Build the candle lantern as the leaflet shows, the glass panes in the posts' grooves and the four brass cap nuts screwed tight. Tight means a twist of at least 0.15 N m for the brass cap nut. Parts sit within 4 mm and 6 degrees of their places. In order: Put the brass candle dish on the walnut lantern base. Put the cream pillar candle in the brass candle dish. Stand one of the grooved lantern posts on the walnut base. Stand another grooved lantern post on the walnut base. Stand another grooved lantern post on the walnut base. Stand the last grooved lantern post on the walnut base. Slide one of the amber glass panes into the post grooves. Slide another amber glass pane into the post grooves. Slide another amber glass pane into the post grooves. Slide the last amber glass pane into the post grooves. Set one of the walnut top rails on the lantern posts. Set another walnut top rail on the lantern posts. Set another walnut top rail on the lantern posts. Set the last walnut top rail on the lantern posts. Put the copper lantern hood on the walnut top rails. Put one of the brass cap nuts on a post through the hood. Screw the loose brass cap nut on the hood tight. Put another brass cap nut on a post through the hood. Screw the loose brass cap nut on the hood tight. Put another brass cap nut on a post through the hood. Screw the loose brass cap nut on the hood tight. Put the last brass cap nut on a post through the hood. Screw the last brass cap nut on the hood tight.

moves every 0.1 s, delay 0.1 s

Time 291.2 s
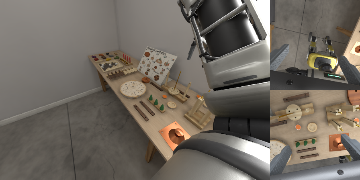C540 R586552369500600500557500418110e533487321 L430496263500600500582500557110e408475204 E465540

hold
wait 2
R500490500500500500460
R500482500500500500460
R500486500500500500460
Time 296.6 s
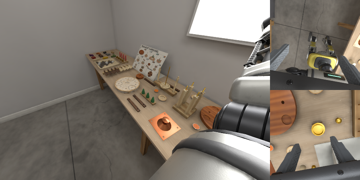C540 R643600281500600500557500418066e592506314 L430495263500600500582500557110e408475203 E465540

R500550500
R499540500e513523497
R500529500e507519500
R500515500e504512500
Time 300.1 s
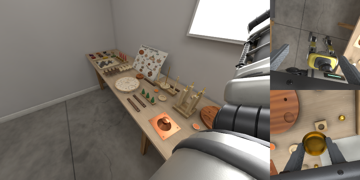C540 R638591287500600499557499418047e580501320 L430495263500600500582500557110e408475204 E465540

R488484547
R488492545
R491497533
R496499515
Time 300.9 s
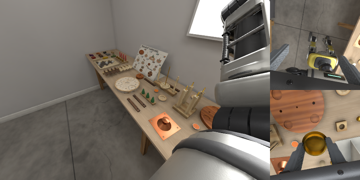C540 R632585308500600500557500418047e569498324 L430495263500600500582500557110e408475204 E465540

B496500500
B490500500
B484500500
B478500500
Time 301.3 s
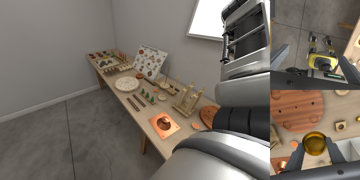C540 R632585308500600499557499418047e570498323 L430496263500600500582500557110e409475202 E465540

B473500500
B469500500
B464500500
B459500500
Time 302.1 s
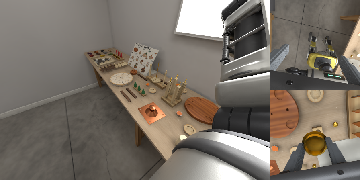C540 R632585308500600499557499418047e571498322 L430496263500600500582500557110e410475201 E465540

B440500500
B436500500
B433500500
B431500499
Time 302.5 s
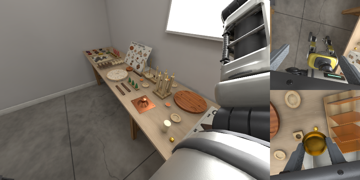C540 R632585308500600499557499418047e571498321 L430496263500600500582500557110e410475200 E465540

B430500499
B428500500
B427500500
B426500500
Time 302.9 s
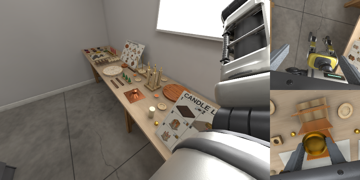C540 R632585308500600499557500418047e571498321 L430496263500600500582500557110e410475200 E465540

B425500500
B425500500
B426500499
B427500499
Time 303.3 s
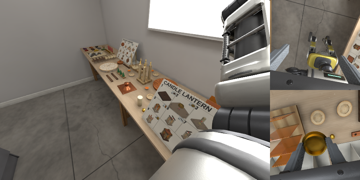C540 R632585308500600500557500418047e571498321 L430495263500600500582500557110e410475200 E465540

B428500500
B429500500
B431500500
B434500499
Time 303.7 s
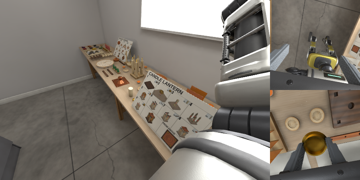C540 R632585308500600500557500418047e571498321 L430495263500600500582500557110e410475201 E465540

B436500500
B439500500
B442500500
B446500499
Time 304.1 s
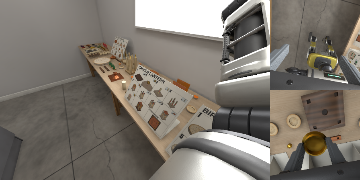C540 R632585308500600500557500418047e571498322 L430495263500600500582500557110e409475201 E465540

B450500500
B455500500
B459500500
B463500499
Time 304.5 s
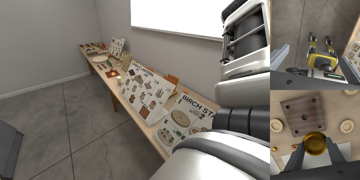C540 R632585308500600500557500418047e570498323 L430495263500600500582500557110e409475202 E465540

B468500500
B474500500
B479500500
B484500500
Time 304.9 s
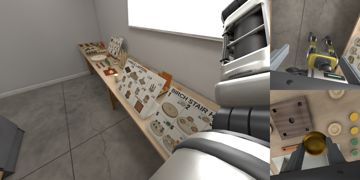C540 R632585308500600500557500418047e569498324 L430495263500600500582500557110e408475203 E465540

B489500500
B494500500
hold
hold
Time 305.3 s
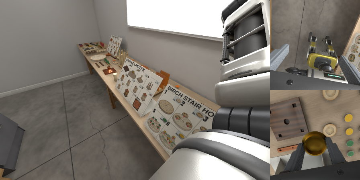C540 R632585308500600500557500418047e569498325 L430495263500600500582500557110e408475204 E465540

hold
hold
R500499502
R497500512
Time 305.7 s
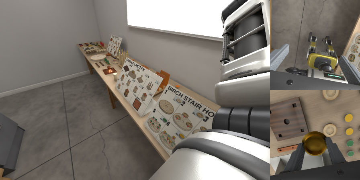C540 R632585308500600499557500418047e569498324 L430495263500600500582500557110e408475204 E465540

R495500523
R493503534
R492507542
R492514543
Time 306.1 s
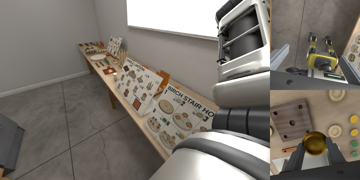C540 R630586320500600499557499418047e564500327 L430495263500600500582500557110e408475204 E465540

R492521541501499500500
R493529535
R494536529
R496541521
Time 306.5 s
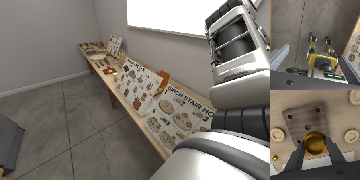C540 R626597336500600500558500418047e564508331 L430495263500600500582500557110e408475203 E465540

R497543515
R498544508
R499542504
R500534502
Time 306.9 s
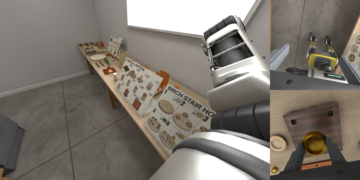C540 R625616342500600500558500418047e569518332 L430495263500600500582500557110e408475203 E465540

R500523501
R500511500
R500503499
hold
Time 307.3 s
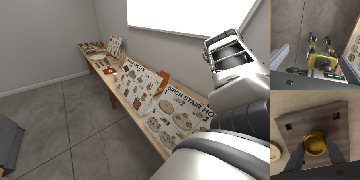C540 R625625342500600500558500418047e572522332 L430495263500600500582500557110e408475203 E465540

hold
hold
R499500499
R497501498
R496501497
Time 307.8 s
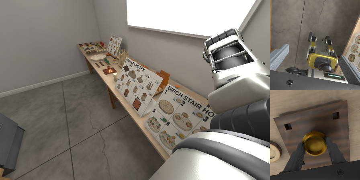C540 R625625342500600500558500418047e572522332 L430495263500600500582500557110e408475203 E465540

R496501497
R497501497
R497501497
R497501497
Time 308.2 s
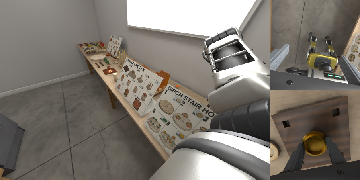C540 R623626340500600500558500418047e571521332 L430495263500600500582500557110e408475203 E465540

R497501497
R498502498
R499504499
R500504500
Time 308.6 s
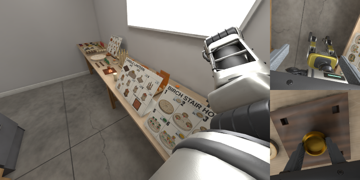C540 R622627339500600500558500418047e572521332 L430495263500600500582500557110e408475203 E465540

R500504500
R500504500
R500504500
R500504500
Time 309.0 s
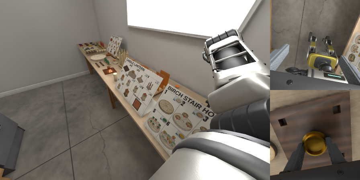C540 R622629340500600500558500418047e572523332 L430495263500600500582500557110e408475203 E465540

R500505500
R500505500
R500504500
R500502500
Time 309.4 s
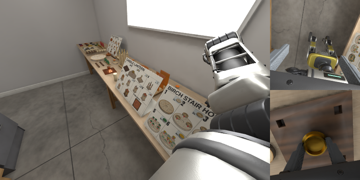C540 R622631339500600500558500418047e573524332 L430495263500600500582500557110e408475203 E465540

R500499500
hold
hold
hold
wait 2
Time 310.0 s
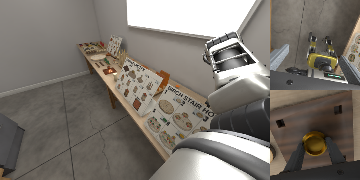C540 R622631339500600500557500418047e573524332 L430495263500600500582500557110e408475203 E465540

R500500500500500500517
hold
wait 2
R500499500
R500488500
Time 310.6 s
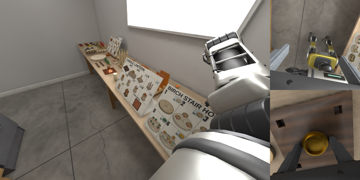C540 R623631339500600500558500418064e573524332 L430495263500600500582500557110e408475203 E465540

R499475500
R499463500
R500454500
R500450500
